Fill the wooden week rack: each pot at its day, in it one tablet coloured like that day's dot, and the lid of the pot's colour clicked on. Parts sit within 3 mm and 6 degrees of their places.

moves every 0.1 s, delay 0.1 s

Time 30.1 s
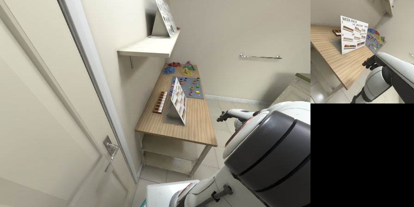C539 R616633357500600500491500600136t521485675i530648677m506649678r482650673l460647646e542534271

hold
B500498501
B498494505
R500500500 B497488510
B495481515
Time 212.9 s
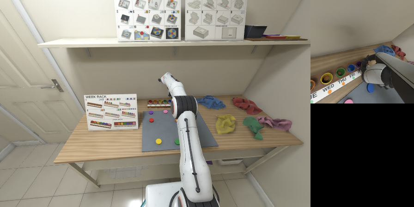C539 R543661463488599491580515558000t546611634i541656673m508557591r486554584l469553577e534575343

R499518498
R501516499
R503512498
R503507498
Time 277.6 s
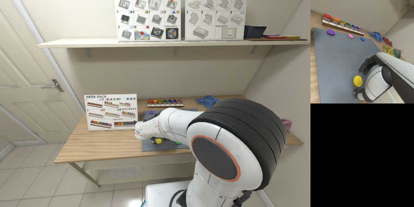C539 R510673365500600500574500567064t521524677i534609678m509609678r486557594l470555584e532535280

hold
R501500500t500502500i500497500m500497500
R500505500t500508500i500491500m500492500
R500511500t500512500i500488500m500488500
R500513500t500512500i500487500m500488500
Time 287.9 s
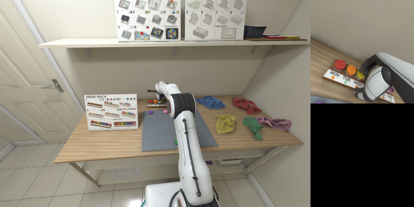C539 R515667472500600504514496599056t521527677i533604677m508604677r486557594l470556584e530569339

Rm501508503
Ri501508501m501509503
hold
Ri501509501m501509503
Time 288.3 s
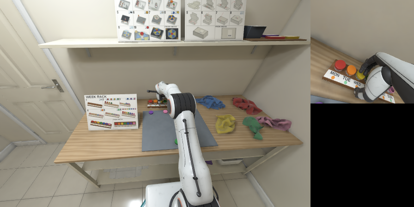C538 R515667472500600505514495599056t521527677i533603678m509604677r486557594l470556584e530568339

Ri501509502
R501518497t500498500i501512502m501512504
R501503498t500497500i501514501m501514503
R501488499i501515501m501514503
R502479495496502500500i501507500m501510502
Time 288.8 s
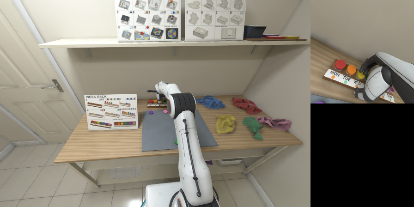C539 R516666471500600503514497599064t521525677i534611679m509609679r486557594l470556584e530568338

R504476486498504501500i500495499m500497499
R508484472499506500500i499491499m499492498
R511494463500508500500m499492498
R512500458500510500500
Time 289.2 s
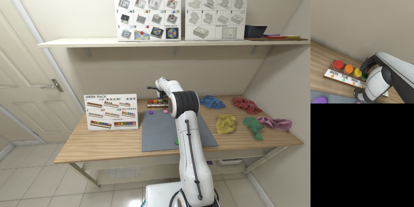C539 R517659464500600500520500598068t521524677i534612678m509614679r486557594l470556584e530562332

R513502457499511500500
R513503455499512500500
R513502455499513499500m500499500
R514502452498515499500
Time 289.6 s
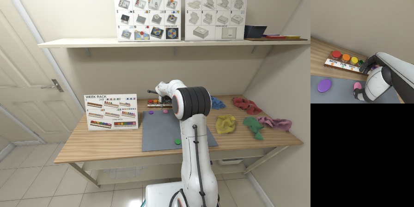C539 R523660446499600501535499594065t521523677i533609678m509610678r486557594l470556584e531550319

R515503450498517500500
R515503447499518500500
R516503445499518499500
R516503446498518499500
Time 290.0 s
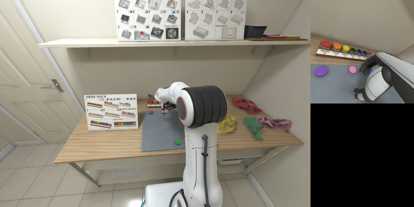C539 R529661425499600501557499582064t521524677i533609678m509609678r486557594l470556584e532543306

R515504447498518500500
R516504445498518500500
R516503446499516500500
R516504446499516500500
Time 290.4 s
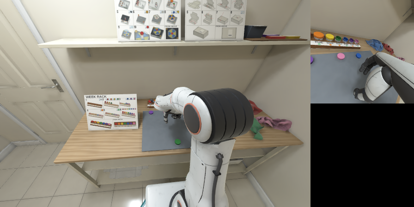C539 R535662402499600501577500564064t521524677i533609678m509609678r486557594l470556584e534537293

R515504445498515500500
R514504448498513499500
R514504451498511499500
R512506458498508500500
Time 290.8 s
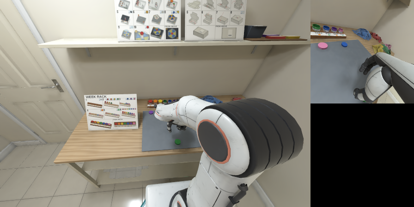C539 R542663379500600502589499546064t521524677i533609678m509609678r486557594l470556584e536534280

R510509466498506500500
R506515478
R504519488
R502516495
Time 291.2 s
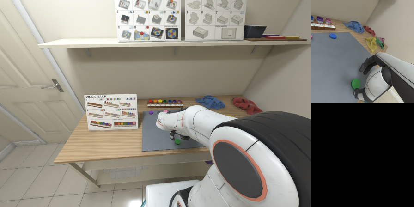C539 R546667365500600501593499537064t521524677i533609678m509609678r486557594l470556584e538534273

R501511498
R500505500
hold
hold
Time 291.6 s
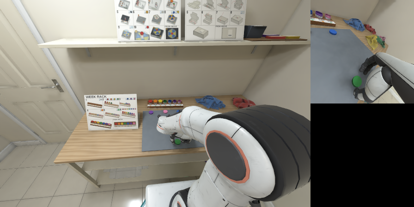C539 R546672364500600500593500538064t521524677i533609678m509609678r486557594l470556584e537534276

R500500499
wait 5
R501500501
hold
hold
hold
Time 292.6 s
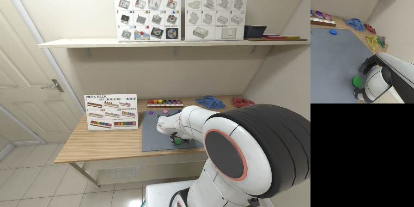C539 R546673364500600500593500538064t521524677i533609678m509609678r486557594l470556584e537534277

R499506501t500505500i500495500m500494500
R499512502t500511500i500489500m500488500
R499514501t500512500i500488500m500487500
R500511500t500511500i500488500m500488500
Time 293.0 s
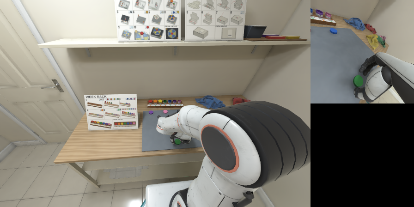C539 R546675364500600500593500537053t521529677i533604678m509603678r486557594l470556584e536534280

R500506500t500510500i500495500m500494500
R501505499t501498500i500495500m500500499
Rt501502499i500499500m500497499
Rt502506498i500497499m500495498r500500497l500500497
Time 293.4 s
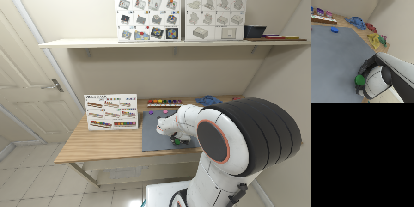C539 R545677365499600500593501538038t520535677i534594678m509595679r486557594l470556584e536535282

Rt502508499m500494499r500500496l501500496
Rm500495499r500500496
Rt501506499m500497499
R500502499500499499500t500502500i500499500m500499500r500500501l500500501
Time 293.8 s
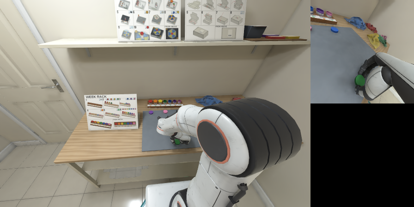C539 R545677365499600500593501538037t520535676i534593678m509593678r486557590l470556581e536535282

R500501500t500499500i500501500m500501500r500500502l499500502
R500500500500499499500t500498500i500502500m500502500
Rt500497500i500502500m500502500l500500501
R500500499501498500500t500496500i500503500m500502500
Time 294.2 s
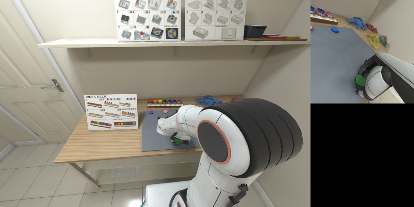C539 R545677365500600500592500539039t520534676i534594678m509595678r486557591l469556582e536535282

Rt500493500i500507500m500507500r500500501
R501500499500499500500t500491500i500508500m500509500l500500501
Rt501492500m500509500r500500502
Rt501494500m500506500l501500501
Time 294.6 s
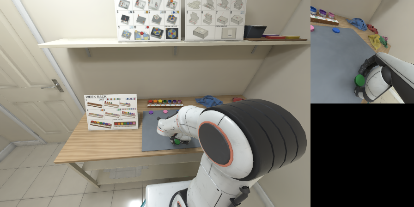C539 R545677364500600500591500541052t520528676i534601678m509601678r486557592l469556583e536535281

Rt501499500m500504500l501500501
R500501500t500505500i500497500m500499500
R501503500500502500500t500512500i500492500m500491500
R501506499500503500500t500513500i500488500m500488500
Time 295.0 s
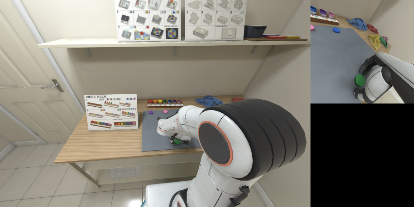C539 R545677365500600500591500541060t521524676i534603678m509607678r486557594l470556584e536535281

R502507499500503499500t501513500i500490500m500488500
Rt502514500i500494500m500495500
Rt502515499m500495500
Rt502508499m500499500
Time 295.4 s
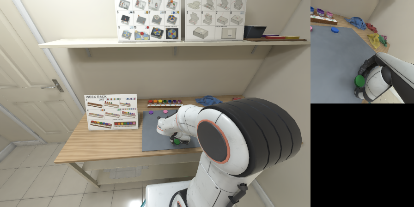C539 R545677365499600500593501538044t519527677i534592678m509594678r486557594l470556584e536535282

Rt502510498i499496499m500496499r499500499l500500499
R502507499t503514498i499495499m500496499r500500496l500500496
R502505499l501500496
R501497499r500500496l501501496
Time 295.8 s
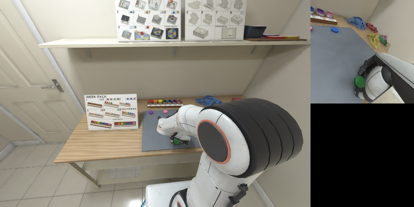C539 R545677365499600500593501538041t519528677i534591678m509590677r486557592l470556583e536535282

R500487501500500498500t502512498i500496499m500498499r500500496l501501496
R498479508500498499500i499494499m500496499r500500496
R498478515500497499500t500508499r500501496l500501497
R497483528500495500500r500501496l500501497
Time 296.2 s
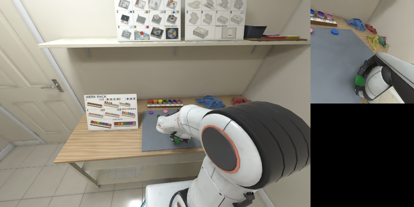C539 R545672366500600500592500539036t521533677i534590678m509590678r486557586l470557577e537534278

R495488540500493500500
R494492548500491500500t500509498r499501497l500501497
R493493550501489500500
R493492551501487500500r499502498l500501498
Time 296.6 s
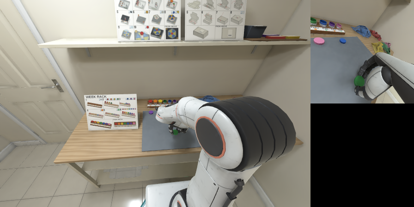C539 R543667382500600499588501548036t520532677i534589678m509590678r486558582l470558574e535535285

R493492552501486500500
R494492551502486500500
R494492552502486500500r500502499
R494492552502485500500
